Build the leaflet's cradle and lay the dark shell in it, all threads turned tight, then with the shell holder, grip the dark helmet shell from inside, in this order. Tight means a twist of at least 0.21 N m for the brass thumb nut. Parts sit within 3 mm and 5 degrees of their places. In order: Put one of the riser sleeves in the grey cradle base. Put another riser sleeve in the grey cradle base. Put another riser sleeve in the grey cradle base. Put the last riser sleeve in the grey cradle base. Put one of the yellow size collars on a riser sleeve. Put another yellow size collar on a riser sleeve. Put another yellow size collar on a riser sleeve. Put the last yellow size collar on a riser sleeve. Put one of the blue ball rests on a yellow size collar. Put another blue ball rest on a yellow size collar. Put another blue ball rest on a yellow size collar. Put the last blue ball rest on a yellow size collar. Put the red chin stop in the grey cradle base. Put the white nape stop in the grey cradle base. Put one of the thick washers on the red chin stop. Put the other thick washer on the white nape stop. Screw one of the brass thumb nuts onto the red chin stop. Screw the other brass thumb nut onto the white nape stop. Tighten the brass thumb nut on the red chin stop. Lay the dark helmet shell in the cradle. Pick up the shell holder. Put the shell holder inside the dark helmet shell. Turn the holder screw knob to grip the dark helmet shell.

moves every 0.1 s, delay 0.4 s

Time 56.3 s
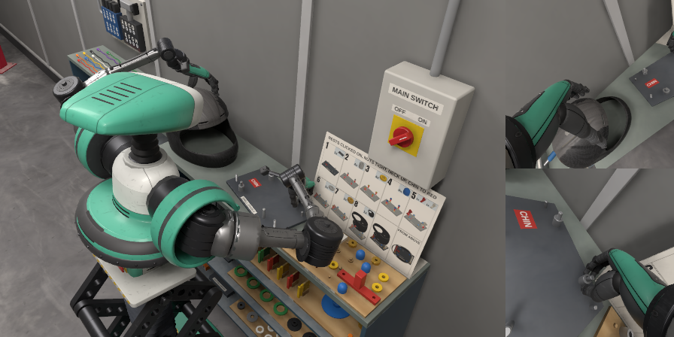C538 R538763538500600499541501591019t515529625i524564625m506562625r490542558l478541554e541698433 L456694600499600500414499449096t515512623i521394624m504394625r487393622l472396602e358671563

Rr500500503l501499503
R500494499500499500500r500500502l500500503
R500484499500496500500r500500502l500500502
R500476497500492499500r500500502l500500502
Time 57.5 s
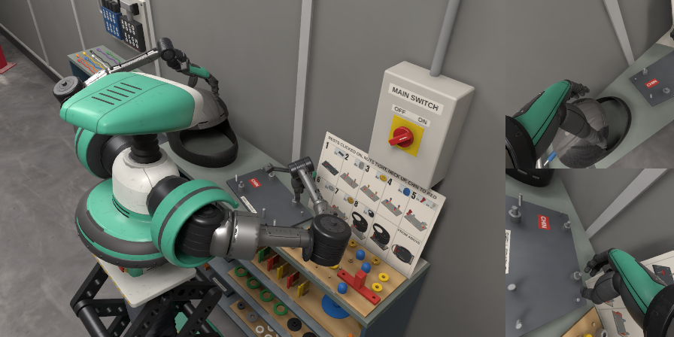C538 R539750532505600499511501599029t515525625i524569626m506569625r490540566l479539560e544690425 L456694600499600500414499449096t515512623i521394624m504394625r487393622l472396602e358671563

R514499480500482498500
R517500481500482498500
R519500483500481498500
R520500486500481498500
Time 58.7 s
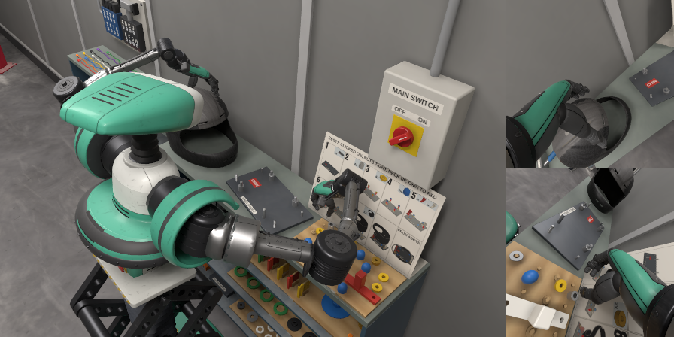C538 R560750512511599509436500577029t515525625i524569626m506569625r490540566l479539560e544690414 L456694600499600500414499449096t515512623i521394624m504394625r487393622l472396602e358671563

R502508499500493499500
hold
hold
hold
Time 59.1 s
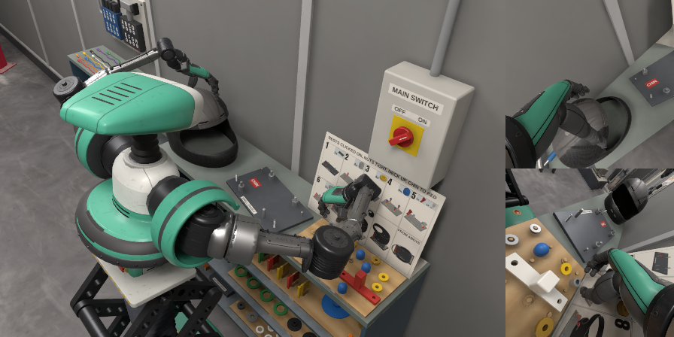C538 R565756511510598514420500560029t515525625i524569626m506569625r490540566l479539560e544693420 L456694600499600500414499449096t515512623i521394624m504394625r487393622l472396602e358671563

hold
hold
hold
hold
hold
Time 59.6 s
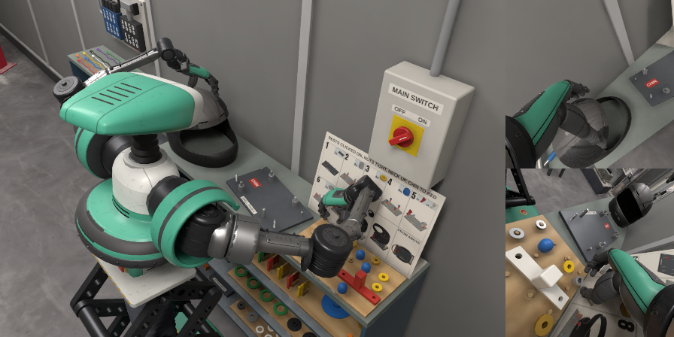C538 R565757511511598514419501559029t515525625i524569626m506569625r490540566l479539560e544693421 L456694600499600500414499449096t515512623i521394624m504394625r487393622l472396602e358671563

R500505499
R500511499500501501500
R499514499
R500513500
R500511500
R500508500
hold
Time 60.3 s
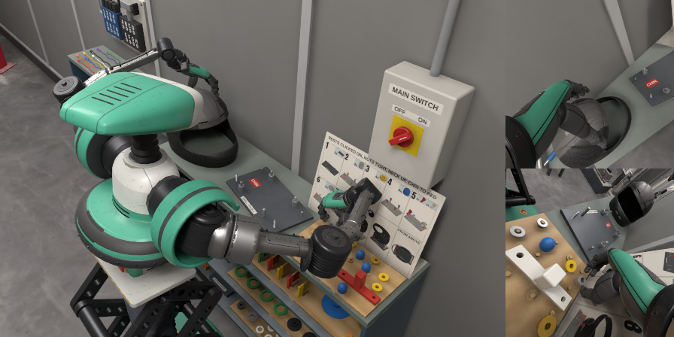C538 R565760511510599514420500559029t515525625i524569626m506569625r490540566l479539560e543695422 L456694600499600500414499449096t515512623i521394624m504394625r487393622l472396602e358671563

hold
R500500500
hold
Rt500504500i500497500m500498501
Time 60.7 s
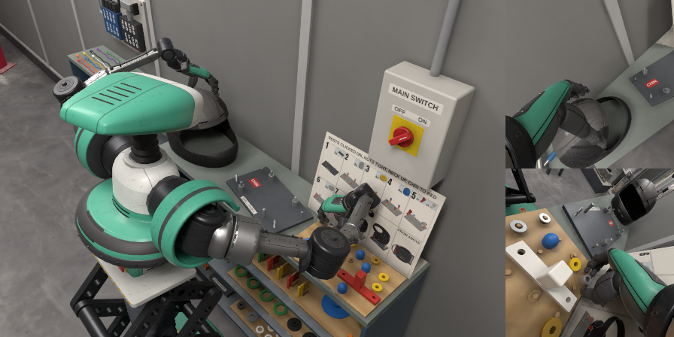C538 R565764511510598514420500559029t515525625i524569626m506569625r490540566l479539560e543696422 L456694600499600500414499449096t515512623i521394624m504394625r487393622l472396602e358671563

Rt500506500i500494500m500496501
Rt500506500m500495500
Rt500506500i500494500m500494500
Rt501504499i499498499m500497499
Rt501508498i499496499m500496499r500501498l500500498
R500499500m500498498r500500497l501500497
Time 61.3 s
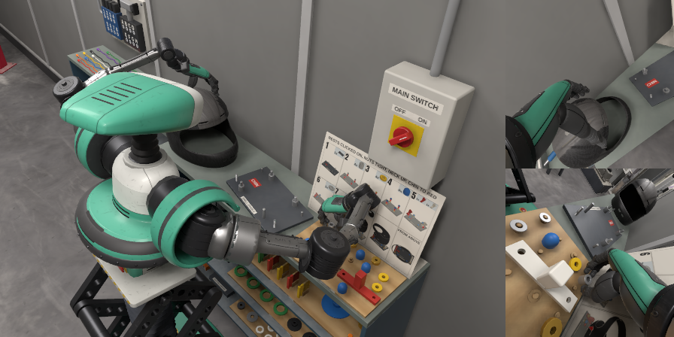C538 R565764511510598514420500559020t515530625i524564626m506565626r490540566l479539560e543696422 L456694600499600500414499449096t515512623i521394624m504394625r487393622l472396602e358671563

R500495500t501507498i499494499m500497499
R500490500t501507498r500500497l501501497
R500484499r500500497
R499479500500501500500l500500498
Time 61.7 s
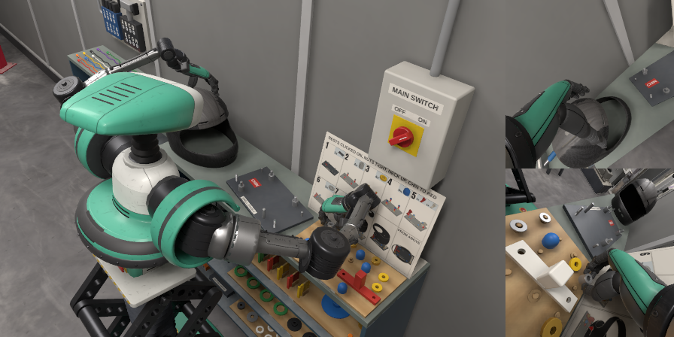C538 R565764511510598514420500559014t515533624i524563626m506561625r490541564l479539558e543696422 L456694600499600500414499449096t515512623i521394624m504394625r487393622l472396602e358671563

R495473501500506500500r500500497l500500498
R488470503500512500500
R477474505500517500500e503485477
R467480508500519500500r499501498l500501498
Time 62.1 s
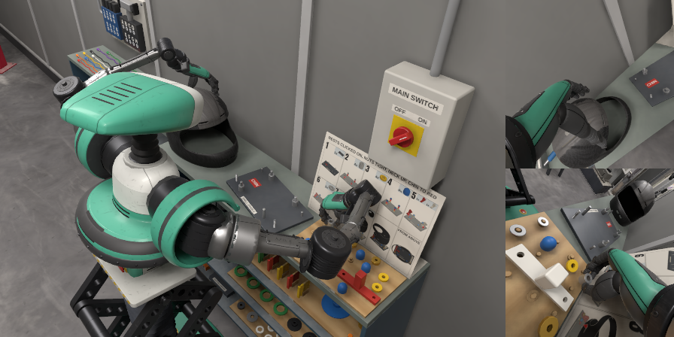C538 R565758511510598514420500560013t515533624i524563626m506560625r491540561l479540555e543694421 L456694600499600500414499449096t515512623i521394624m504394625r487393622l472396602e358671563

R462489509500519500500
R460494509500519501500t501508498i499493498
R459498509500519501500m500497499r500501499l500501499
R459499509500518501500t501509498
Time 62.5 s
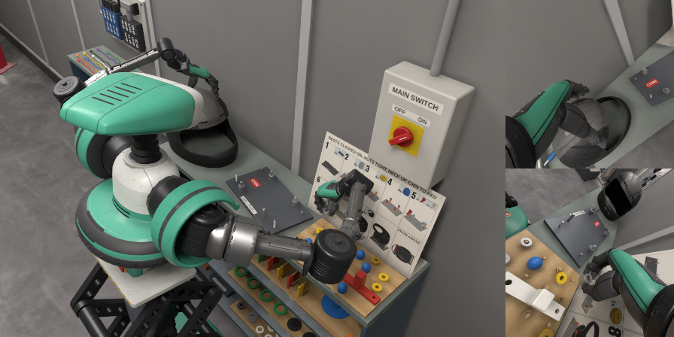C538 R557748512514598511435501576013t515533624i524563626m506560625r490540558l479540553e544689412 L456694600499600500414499449096t515512623i521394624m504394625r487393622l472396602e358671563

R459500510501518500500r500501499
R459499510501519500500t501508498r500501499
R458500510500519500500i500495498m500498499
R459501510500519501500t501506498m500499499e501506520
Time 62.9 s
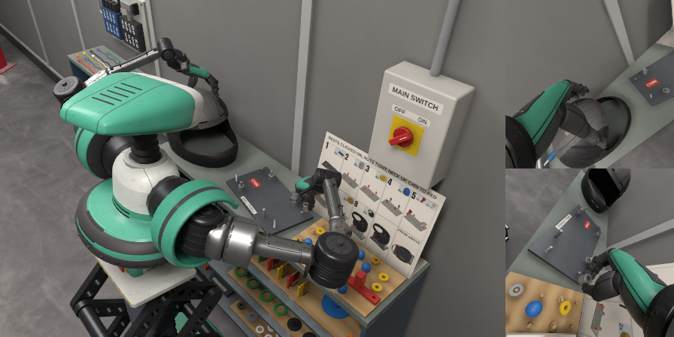C538 R540746516516599506457501590013t514533624i524562626m506560625r490542557l478541551e544687409 L456694600499600500414499449096t515512623i521394624m504394625r487393622l472396602e358671563

R461502509500519500500
R464503509500518500500r500500501l500500501
R471505507500515500500t502509497i498494498m499497499
R479507505501511500500t502510497i498493498r500501500
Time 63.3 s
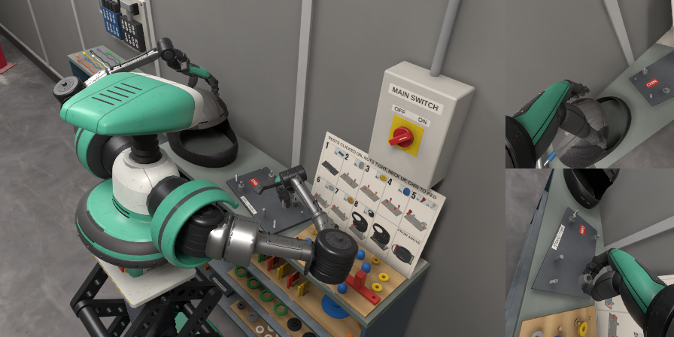C538 R523747520517598502482501598013t514533624i524562625m507560624r490542556l478542551e545689415 L456694600499600500414499449096t515512623i521394624m504394625r487393622l472396602e358671563

R490505502l500500499
R496502501500502500500t502508498
R500500500t502506499i499494499m500499500
hold
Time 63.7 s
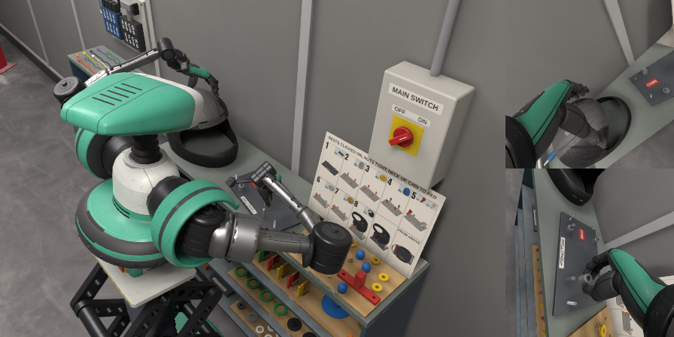C538 R511749523518598499504500600013t514533624i524562625m506560624r490542557l478542552e544694424 L456694600499600500414499449096t515512623i521394624m504394625r487393622l472396602e358671563

hold
hold
Rl501500501
Rt501505499i499495498r500499501
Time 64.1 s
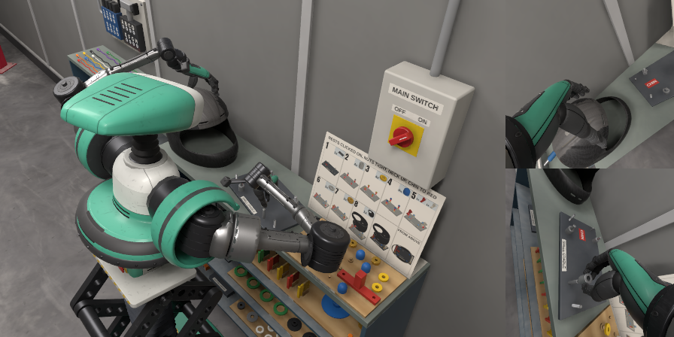C538 R510749523518598499506500600013t514532624i524562626m506560624r490543556l478542551e543694425 L456694600499600500414499449096t515512623i521394624m504394625r487393622l472396602e358671563

Rm501500500
Rr500499502l500499501
Rt501504499i500497499m500501500l500499502
Rr500499502
R500500500t502506499i499495499m500499500
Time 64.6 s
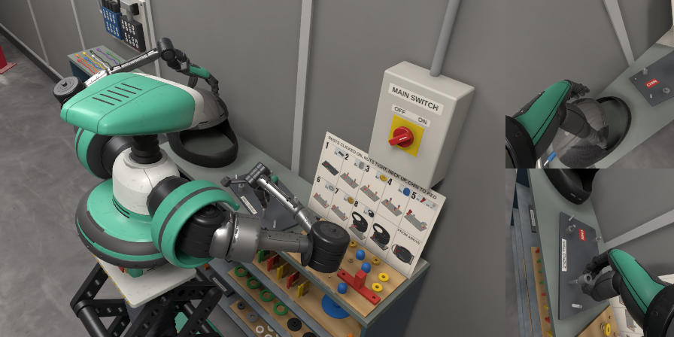C538 R510749523518598499506500600014t514532625i524562625m506560625r490542557l478542552e543694425 L456694600499600500414499449096t515512623i521394624m504394625r487393622l472396602e358671563

R500504498500500504500t501505499i499496499
R500508497501500507500t501504499
R501509498501500506500
R501507499
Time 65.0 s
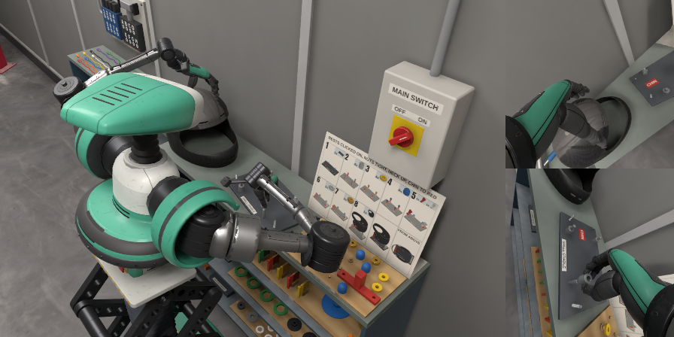C538 R510749523518598499506500600014t514532624i524562626m506561625r490541559l478541554e543694425 L456694600499600500414499449096t515512623i521394624m504394625r487393622l472396602e358671563

R500505500t501505499
R500504500
R500503500
hold
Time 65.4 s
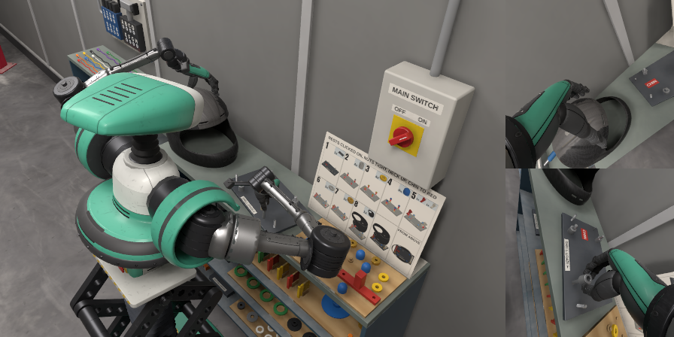C538 R510752522510599499506500600014t514532625i524562626m506560625r490541560l478541554e543696423 L456694600499600500414499449096t515512623i521394624m504394625r487393622l472396602e358671563

hold
Rt502504499
R499500500
R499505500l501500501
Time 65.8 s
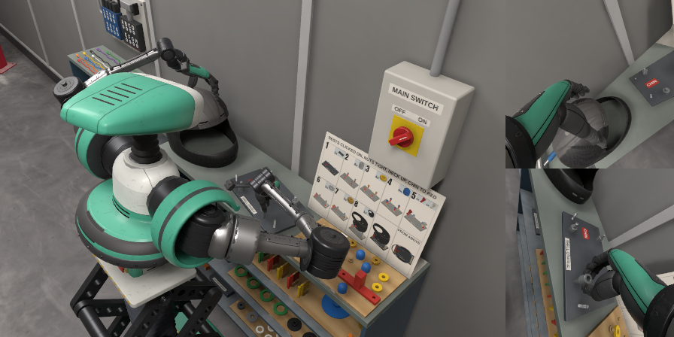C538 R510754522511599500506500600014t514532625i524562626m506560625r490541560l478541554e543697422 L456694600499600500414499449096t515512623i521394624m504394625r487393622l472396602e358671563

R500510499t501504499
R500513499
R500513499
R499513500
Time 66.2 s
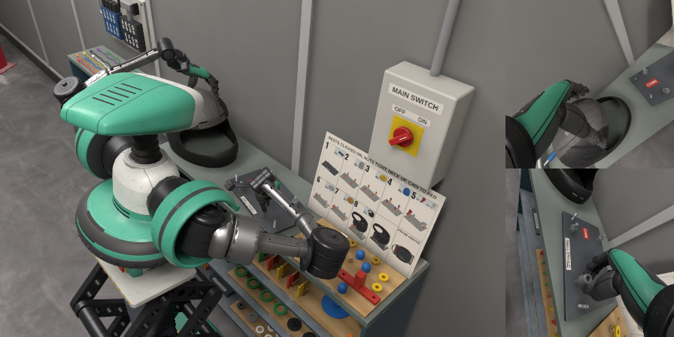C538 R510755522511599500506500600014t515532625i524562626m506560625r490541560l478541554e543697423 L456694600499600500414499449096t515512623i521394624m504394625r487393622l472396602e358671563

R499512500
R500508500t501505499m500499499l500500499
R500505499
hold
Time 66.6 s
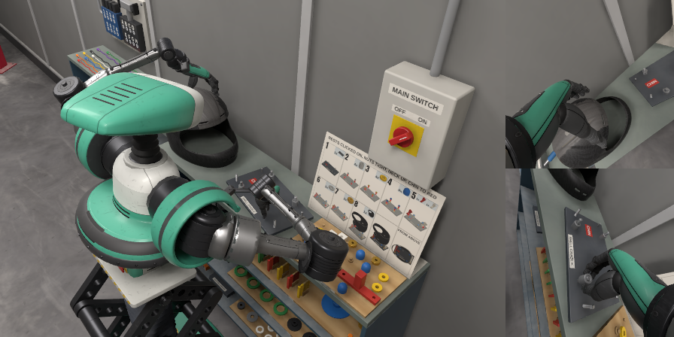C538 R510760522510599499506500600014t515532625i524563626m506560625r490541560l479541555e542699422 L456694600499600500414499449096t515512623i521394624m504394625r487393622l472396602e358671563

hold
R500500500i500495499
Rr499501499
Rt501504499i499496499
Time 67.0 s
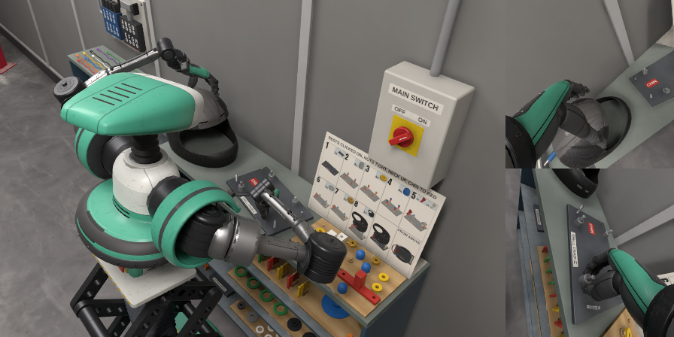C538 R510763522510599500506500600014t514532624i524563626m507560625r490541560l479541554e541701422 L456694600499600500414499449096t515512623i521394624m504394625r487393622l472396602e358671563

Rt500501500i499499500m500499500r501500500
Rt500499500i499501500m500501500r501499501
Rt500499500i500502500m500502500
Rt500498500i500502500m500503500
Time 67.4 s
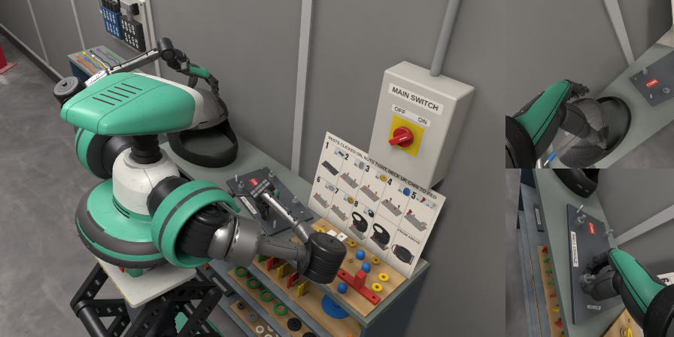C538 R510763522510599500506500600014t514532625i524562626m507560625r490542559l479541554e541701422 L456694600499600500414499449096t515512623i521394624m504394625r487393622l472396602e358671563

Rt500497500i500503500m500503500
Rt500494500i500505500m500505500r500500501l500500501
Ri500503499r499500502
Rt501497500m500503501r499499503l500500502
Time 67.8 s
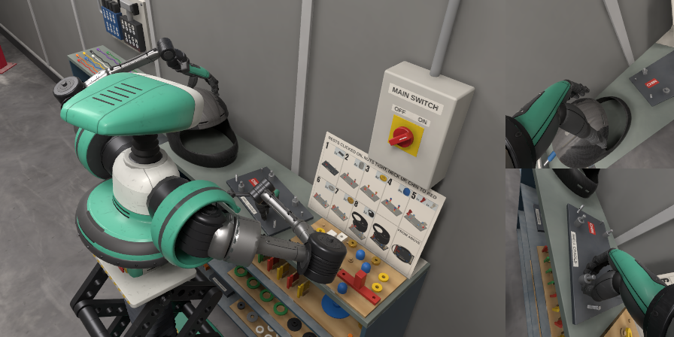C538 R510763522510599500506500600018t514531625i524565626m507562625r491541560l479541554e541701422 L456694600499600500414499449096t515512623i521394624m504394625r487393622l472396602e358671563

Rr500498503
R500498500m500501500r500499503l500500502e501495502
R500490500
R500482500l500500502
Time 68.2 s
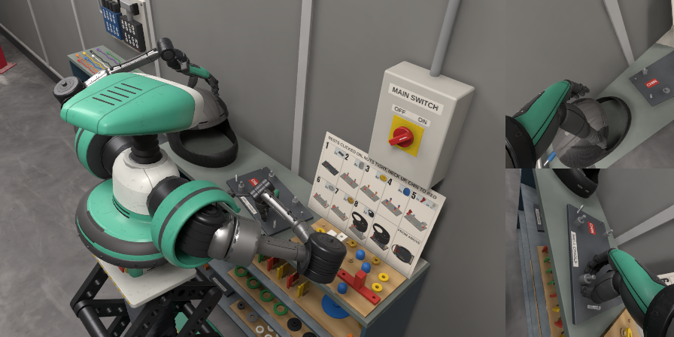C538 R510763522510599500506500600027t514525625i524568625m507567625r490541562l478540555e541701422 L456694600499600500414499449096t515512623i521394624m504394625r487393622l472396602e358671563

R500486499r500501501
Rr500501501
R500499500l500499501
Rr500500501
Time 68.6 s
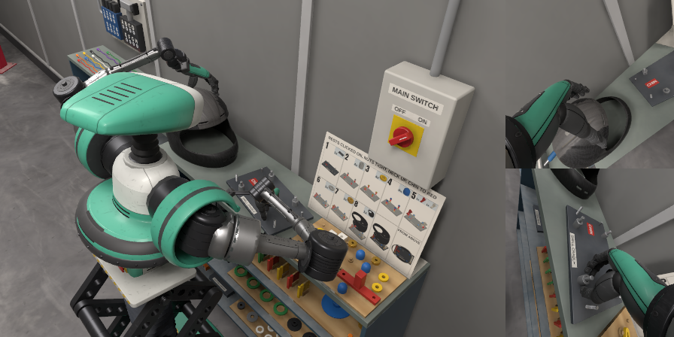C538 R510759522510599500506500600028t515525625i524568625m507568625r490540565l478540557e542698423 L456694600499600500414499449096t515512623i521394624m504394625r487393622l472396602e358671563

hold
Rl501500501
Rt500499500i500502501
Rt500492501i499511502m499493496
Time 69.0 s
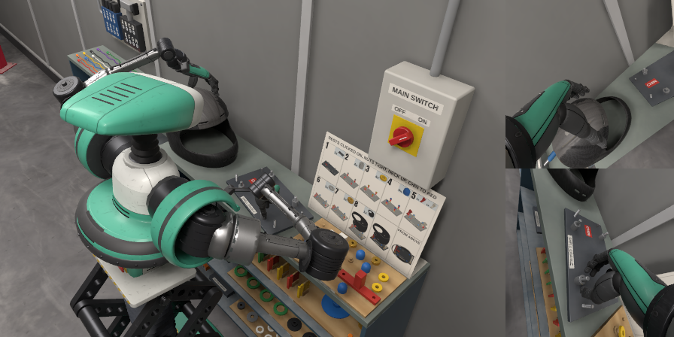C538 R510758522511599500506500600028t515525625i524568625m507568625r490540566l478540559e542698422 L456694600499600500414499449096t515512623i521394624m504394625r487393622l472396602e358671563

Rt500478501i497524502m498479478
Rt500469500i493531499m499477462
Rt500471497i493525496m499487460l500499500
Ri496513496m501496476
Ri497505498m501499488
Rm501499494
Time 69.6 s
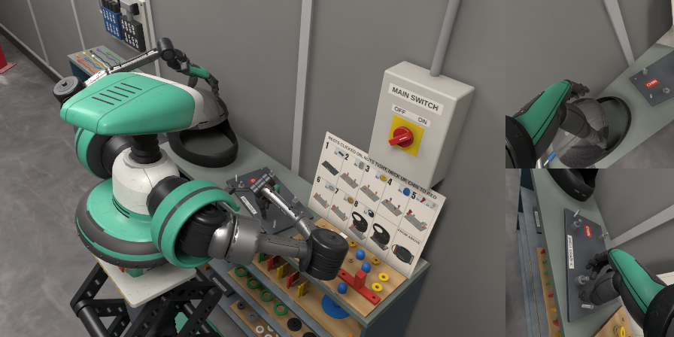C538 R510758522510599500506500600049t515505626i521592628m505548602r490540566l479540559e542698422 L456694600499600500414499449096t515512623i521394624m504394625r487393622l472396602e358671563

hold
hold
hold
R504489496500503500500t500509501i500496501
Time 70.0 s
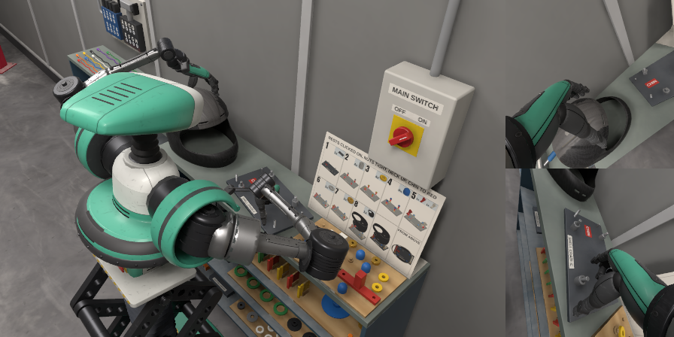C538 R510758522510599500506500600071t515488623i515604624m506543576r490540566l479539559e542698422 L456694600499600500414499449096t515512623i521394624m504394625r487393622l472396602e358671563

R509478491500507501500t500515502i500491502
R520476481500510501500t500515500i500488501
R530483470500512502500t500512494i500492500
R537491463500513502500t500512486i500496498
R539496462500514502500t501511484i500493490e496486455
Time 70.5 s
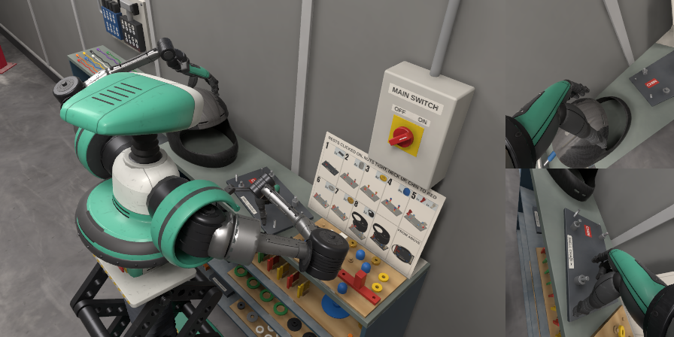C538 R511755521510599499508500600064t515493624i515601625m506543574r490540566l479539559e543696420 L456694600499600500414499449096t515512623i521394624m504394625r487393622l472396602e358671563

R539499462500514502500t501509488i500490485e493485457
R539500462500514502500i501490484e490486458
R539501461500513502500i501491490e488485460
R540500461500513502500t501502500i500501501e486486463
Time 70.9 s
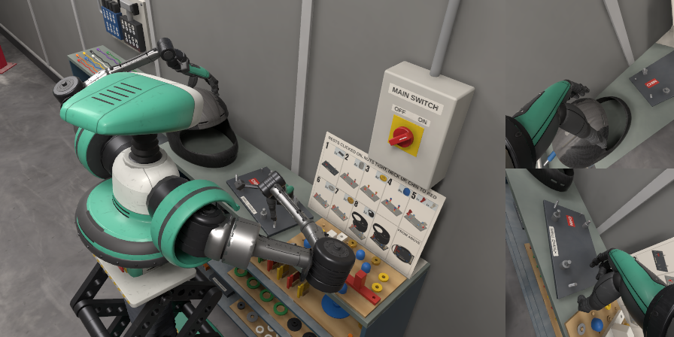C538 R523749509508600498526500597040t515511615i515590625m506543574r490540566l479539559e542691403 L456694600499600500414499449096t515512623i521394624m504394625r487393622l472396602e358671563

R540499462500514501500t501505499i500500502m500500499r500500499l500500499
R539501462500514501500t500501500i500498499m500500501r499500500l500500501
R538508463501514502500t500502500i501498497m500500501r499500500
R536516465501513502500i500499497r500500501l500500501
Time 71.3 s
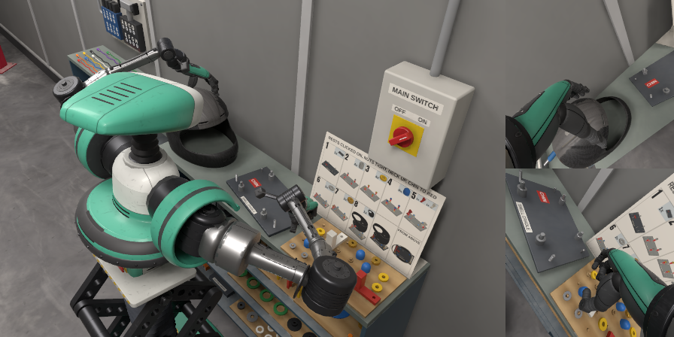C538 R540749493504600498544500590026t516518607i516576608m506543574r490540566l479539559e538685386 L456694600499600500414499449096t515512623i521394624m504394625r487393622l472396602e358671563

R527526473501512501500i500497499
R518532482501511501500t500499500i500496499m500500499r500500499l500500499
R509531491501509501500t500502499i501494499m500500497r500500497l501500498
R504524496500506500500t500498500i500499500m500500499r500500499l501500500
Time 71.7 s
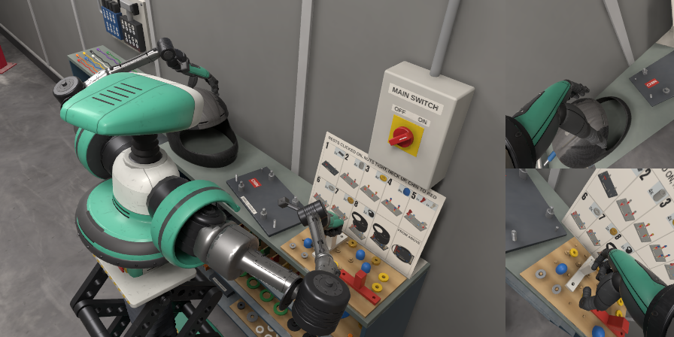C538 R556751478501600498561501579023t516521606i516575608m506543575r489540566l478539560e531681376 L456694600499600500414499449096t515512623i521394624m504394625r487393622l472396602e358671563

R501514498500503499500t501500500m500500501r500500501
Rt500499500l500500501
R500500500500501500500
hold
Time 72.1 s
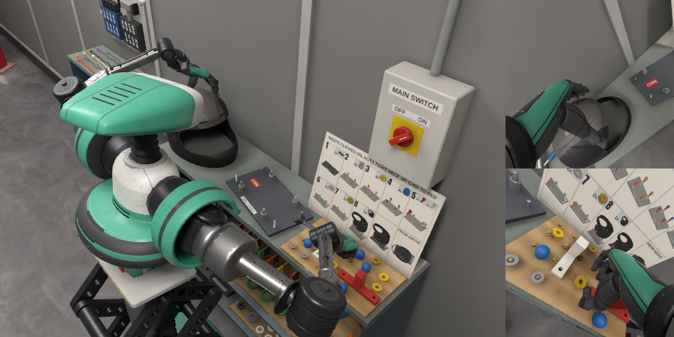C538 R562763471499600500572501569020t516522606i517571607m506544573r490540565l479539559e531683376 L456694600499600500414499449096t515512623i521394624m504394625r487393622l472396602e358671563

hold
hold
hold
hold
